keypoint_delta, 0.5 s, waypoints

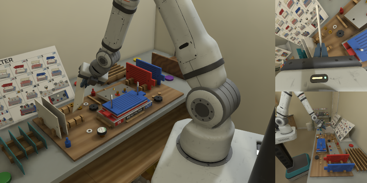R -225 498 904, -55 74 38, 84 47 28, 3. Base. Camera 703, 1 50 86, 100 -1 0

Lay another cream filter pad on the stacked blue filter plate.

R612544507459414536440424526 B500500500
